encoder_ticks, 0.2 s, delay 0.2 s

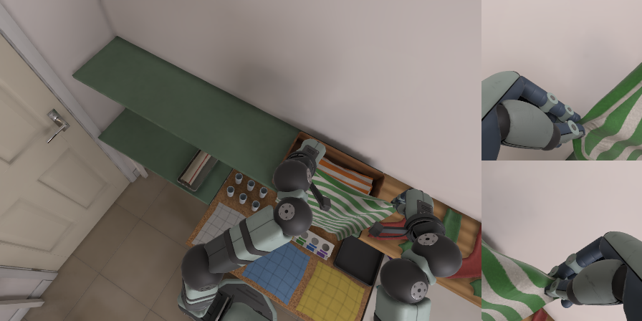R joints 170 -2 39 51 62 -56 -36, 492 -89 816, 25 2 -97, 97 6 25, 0, tips 11 37 105, 18 42 105, 4 42 107, -10 38 102. L joints 170 7 45 57 67 -48 -44, 492 135 803, 24 -2 -97, -97 7 -24, 0, tips 15 -32 106, 18 -43 106, 4 -36 104, -11 -38 102. Torso joints 840. Base. Camera 132 172 1431, 39 17 -91, 50 -86 6
3984,2021,2489,2632,2748,1413,1635,0,11,37,105,18,42,105,4,42,107,-10,38,102,3980,2127,2559,2701,2813,1501,1553,0,15,-32,106,18,-43,106,4,-36,104,-11,-38,102,840,0,0,2048

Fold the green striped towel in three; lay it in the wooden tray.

3984,2021,2489,2632,2748,1412,1635,0,17,69,87,15,21,95,5,28,99,-10,38,102,3980,2127,2559,2701,2813,1501,1553,0,17,-66,88,15,-21,95,4,-30,100,-11,-38,102,840,0,0,2048
